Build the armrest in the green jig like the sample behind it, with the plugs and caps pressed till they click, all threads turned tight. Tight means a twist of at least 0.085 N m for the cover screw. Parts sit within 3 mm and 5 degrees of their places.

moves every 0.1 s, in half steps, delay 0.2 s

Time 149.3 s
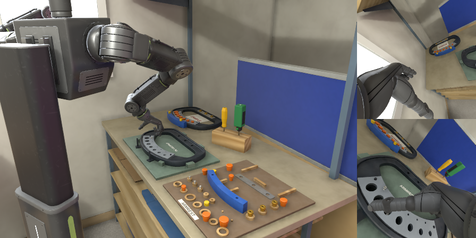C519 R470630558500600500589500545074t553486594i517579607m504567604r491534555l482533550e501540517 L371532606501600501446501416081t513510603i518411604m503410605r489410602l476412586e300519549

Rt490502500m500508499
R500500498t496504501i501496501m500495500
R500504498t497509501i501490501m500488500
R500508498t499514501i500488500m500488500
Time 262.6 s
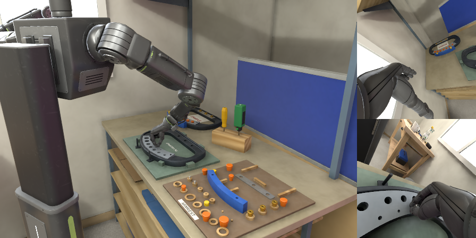C519 R473641554492599508401491514000t513533604i520541605m505543605r492534554l482533549e513558491 L371532606501600501446501416081t513510603i518411604m503410605r489410602l476412586e300519549

hold
hold
hold
Rt499501500i500501500m500500499
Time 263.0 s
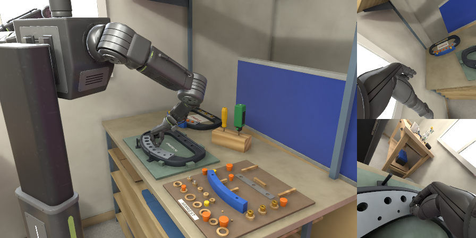C519 R473641555491599507402490514000t513533604i520541605m505543605r492534554l482533549e513559491 L371532606501600501446501416081t513510603i518411604m503410605r489410602l476412586e300519549

Rt499499501i500504501m500503500r500500501l500500501
Ri501506500m500504500
Rt500498500i500505500r499500502
Ri500503500m500503500l500500501
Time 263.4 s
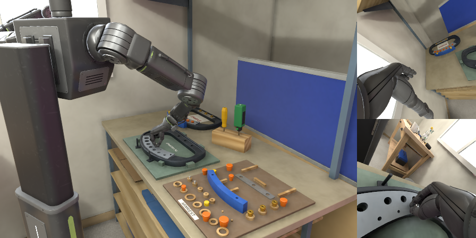C519 R472641554491599507402490514000t513533604i520543605m505545605r492534554l482533549e513558491 L371532606501600501446501416081t513510603i518411604m503410605r489410602l476412586e300519549

Rt499497500m500501500r500499501
hold
hold
hold
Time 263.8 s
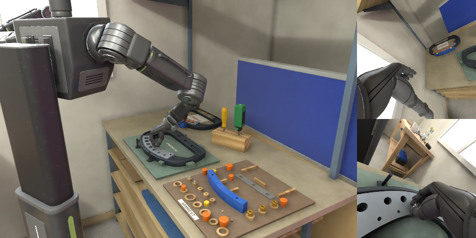C519 R472641554491599507402490514002t513532604i520547605m505548605r492534556l482533550e513559491 L371532606501600501446501416081t513510603i518411604m503410605r489410602l476412586e300519549

hold
R502498498t500497501
R504498496
hold
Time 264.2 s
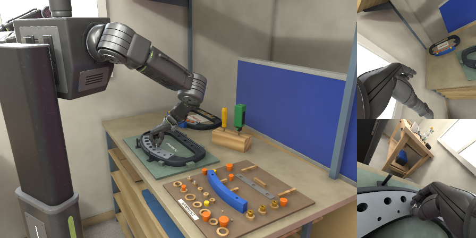C519 R472641554491599507402490514003t512532604i520547605m505548605r492533556l482533550e513559491 L371532606501600501446501416081t513510603i518411604m503410605r489410602l476412586e300519549

R504500496t500498501
R504500496
R504500498
R504500498
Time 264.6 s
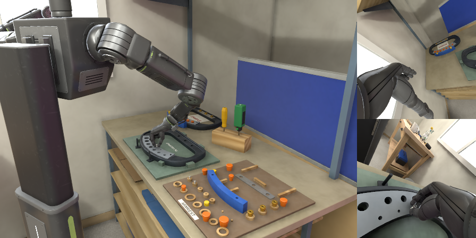C519 R473641554491599507402490514004t512531605i520547605m505548605r492533556l482533550e513558491 L371532606501600501446501416081t513510603i518411604m503410605r489410602l476412586e300519549

hold
Rt500499500
hold
hold
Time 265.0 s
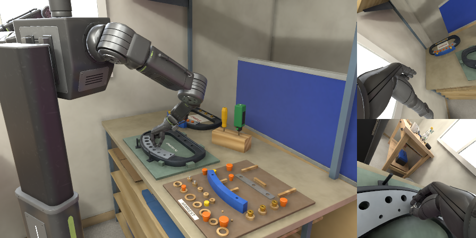C519 R473641554491599507402490514004t513531605i520547605m505548605r492533556l482533550e513558491 L371532606501600501446501416081t513510603i518411604m503410605r489410602l476412586e300519549

R502498496t500492500i500505500m500505500
Rt500491500
Rt500491500
Rt500497500
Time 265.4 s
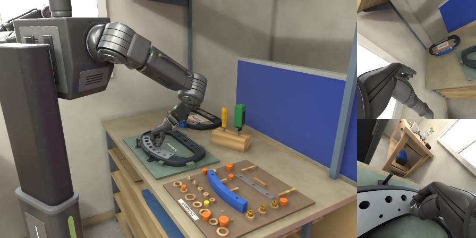C519 R474641554491599507402490514011t513527605i520551605m505551605r492533556l482533550e513558490 L371532606501600501446501416081t513510603i518411604m503410605r489410602l476412586e300519549

Rt500502500
hold
R500498498
hold
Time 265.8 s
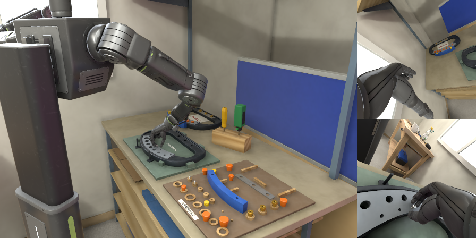C519 R474641554491599507402490514014t513525605i520552605m505552605r492533556l482533550e513558490 L371532606501600501446501416081t513510603i518411604m503410605r489410602l476412586e300519549

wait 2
R500490498
R500480498
R502468496e518478499
R502460496
R500458496
